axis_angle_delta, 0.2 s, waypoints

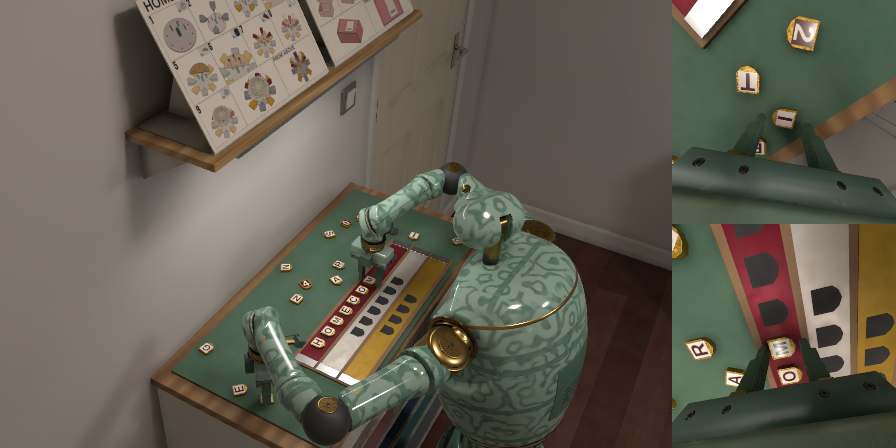R 482 -68 33, 0 -1 -100, -99 -10 0, 43. L 451 422 46, -1 0 -100, -70 71 1, 51. Base. Camera -316 1269 1407, 45 -65 -61, -81 -59 3

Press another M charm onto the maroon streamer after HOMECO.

right position: 0.0 0.1 0.8
base: 0.0 0.0 0.0
